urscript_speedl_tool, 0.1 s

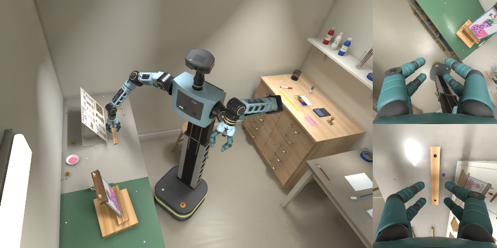R -412 1503 1384, 0 100 -1, -95 0 -32, 37, tips 19 -27 131, 19 26 131, -19 26 131, -19 -26 131. L 268 914 791, -19 95 -24, -92 -9 38, 36, tips 19 26 131, 19 -26 131, -19 -26 131, -19 26 131. Base. Camera 1589, 8 70 71, 99 -12 0

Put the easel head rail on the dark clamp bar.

speedl(in_tool([-0.002, 0.002, 0.003, 0.00, 0.00, 0.00]), a=5) # right
rq_move(171) # right
set_thumb([0.000, 0.000, 0.000]) # right
set_index([0.000, 0.000, 0.000]) # right
set_middle([0.000, 0.000, 0.000]) # right
set_ring([0.000, 0.000, 0.000]) # right
speedl(in_tool([0.000, 0.000, 0.000, 0.00, 0.00, 0.00]), a=5) # left
rq_move(172) # left
set_thumb([0.000, 0.000, 0.000]) # left
set_index([0.000, 0.000, 0.000]) # left
set_middle([0.000, 0.000, 0.000]) # left
set_ring([0.000, 0.000, 0.000]) # left
set_base([0.000, 0.000, 0.00])
